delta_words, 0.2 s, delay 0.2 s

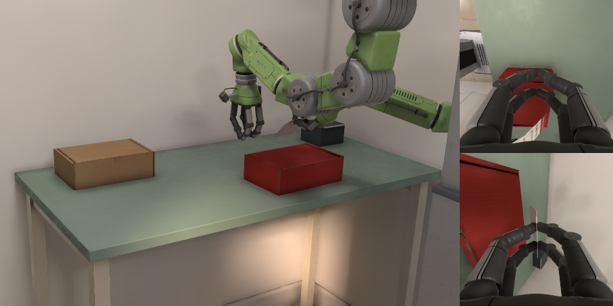R 225 437 1771, -49 53 69, -31 -85 43, 0, tips 18 -4 145, 18 7 146, -18 7 146, -18 -4 146. L 65 470 1713, 6 100 4, -59 0 81, 0, tips 19 8 146, 18 -5 146, -18 -7 146, -18 6 146. Base. Camera 634, 1 30 96, 100 -3 0

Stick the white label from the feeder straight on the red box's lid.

R left 1 down 32 away 4t500513493i500477487m500476485r500521488 L right 21 down 3 away 25 tipnear 1 tipleft 1t500497499i500503498m500503498r500496499 B500500500
